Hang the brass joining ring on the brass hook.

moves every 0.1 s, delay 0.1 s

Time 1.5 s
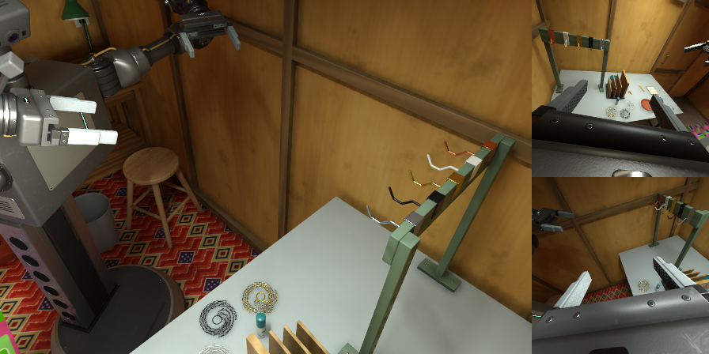C542 R434590385575543550557496418110e367595302 L473598476539526412409498459110e443624579

hold
B502500495
B507500483
B514500467
R502501497 L502501496 B519499453
L503501495 B524499442
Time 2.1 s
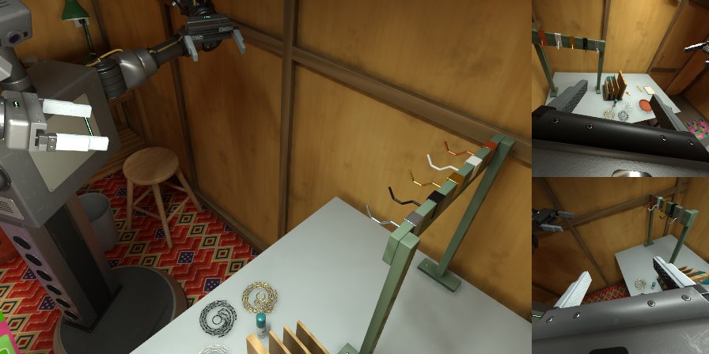C542 R432589376579543543549496413110e359595299 L479597463531526408405498468110e459624568

R500501496 B527498436
B529498432
B528498434
B525499441
B521499449
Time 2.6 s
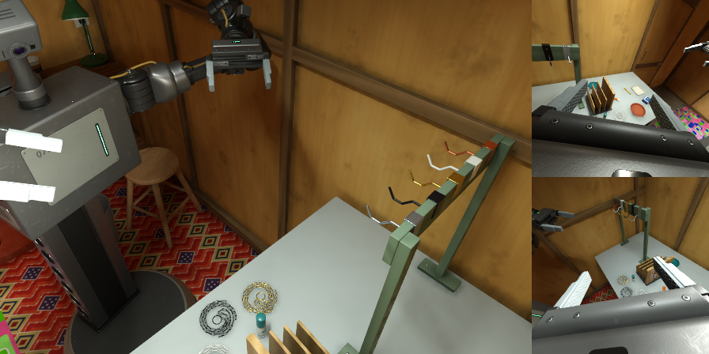C542 R425590350587543523527497404110e334595294 L492598423507526404400498492110e498624530

B517499460
R499499502 B510499475
R500499502
R500499504 L499499505
L499499505
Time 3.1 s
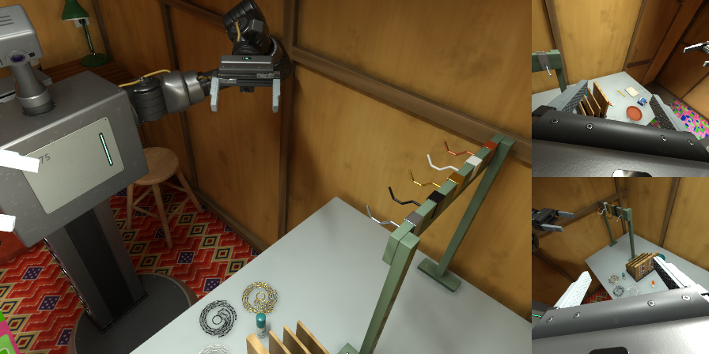C542 R421590342589543515519497402110e326595294 L493598409499526403400498500110e508624516

hold
hold
hold
hold
hold
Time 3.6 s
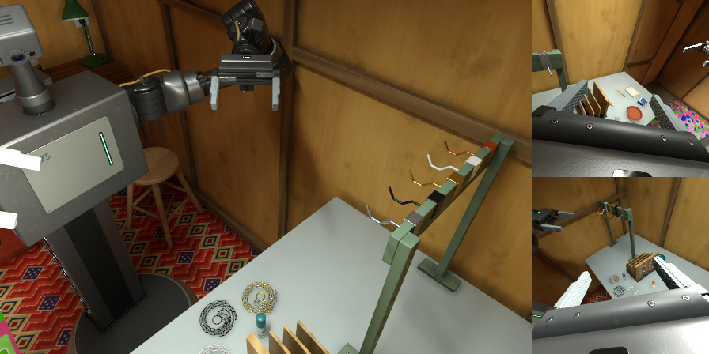C542 R421590342589543515519497402110e326595294 L493598410499526403400498500110e508624517

hold
hold
hold
L500507499 B500500500
L501516500
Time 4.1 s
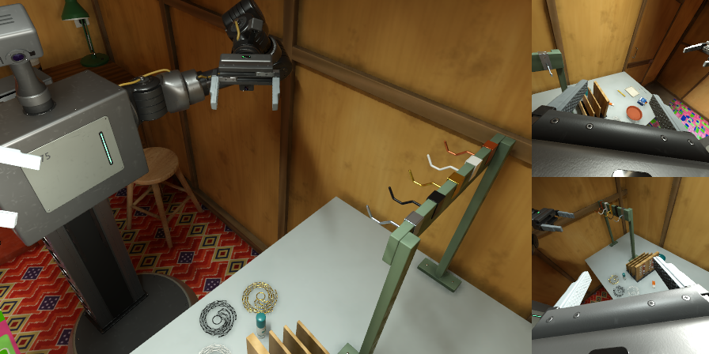C542 R421590343589543515519497402110e326595294 L493598410499526403400498500110e508625517

L503530500502501500500
L505542500505501499489
L505552500507502499500
L505558499509503499478
L505561499510503498500
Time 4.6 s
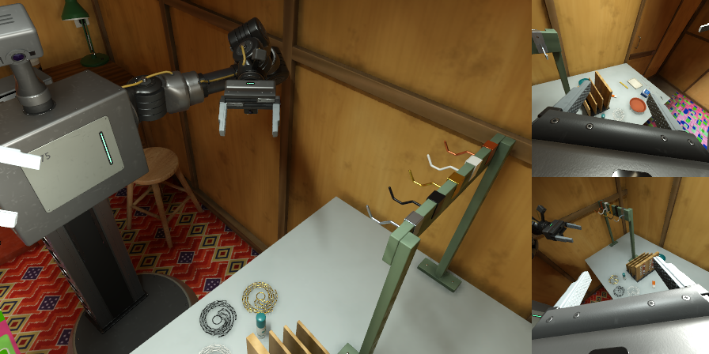C542 R421590343589543515519496402110e326595294 L495617410498533406400499502093e506631522

L505562500510503498489
L505563500510503498500
L505563500510504499488
L506562500510503499500
L506562500510503499489
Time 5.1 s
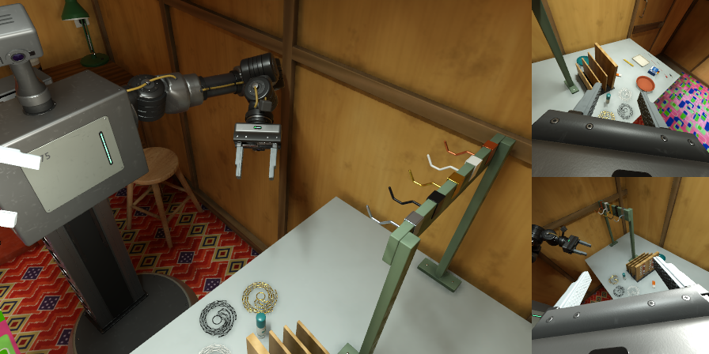C542 R421590343589543515519496402110e326595294 L498651409493550414400501509065e504642525

L505562500510503498500e500515497
L505561501510504498489
L505561501509504499500
L505561500509503499489
L506562500510503499500
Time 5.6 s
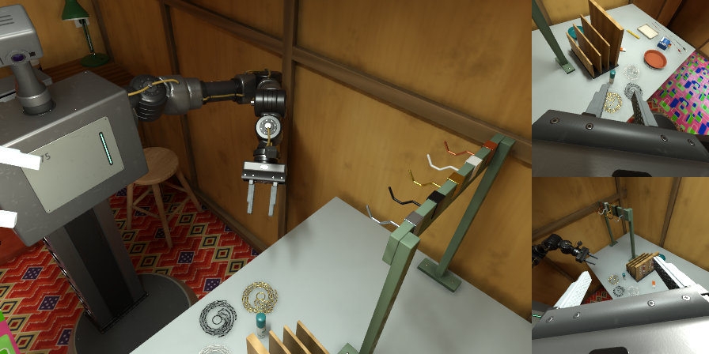C542 R421590343589543515519496402110e326595294 L500682409489563423401501515031e504651523

L505561500510504499488
L505561500510504499500
L504560498509503498494
L502559494508502498500
L500558491506502499500
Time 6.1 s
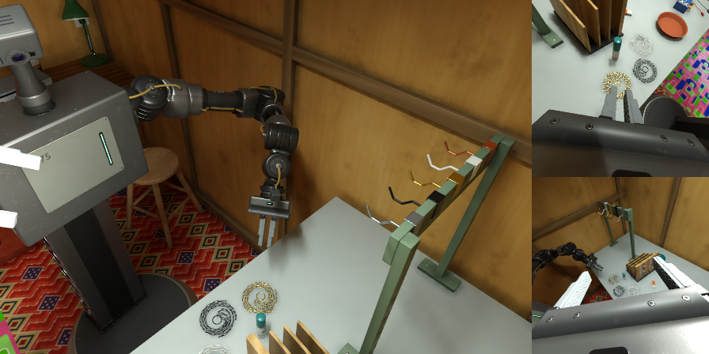C542 R421590343589543515519496402110e326595294 L503713408486575435402500521013e505663514

L499554488
L498547487
L498535489
L498522492
L499511496
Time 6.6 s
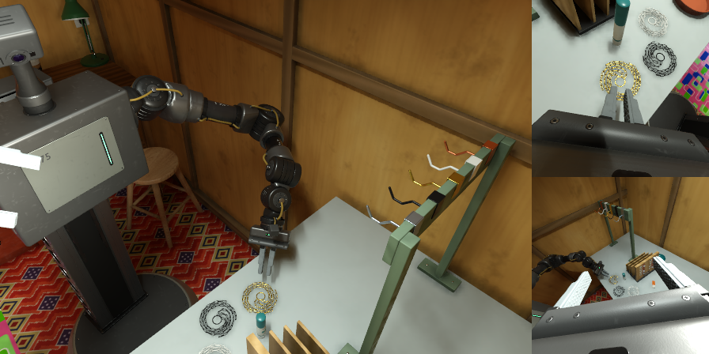C542 R421590343589543515519496402110e326595294 L502733403485577437403500523013e503673508

hold
hold
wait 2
L498504497
L495509493500499500500
L493517489501498500500
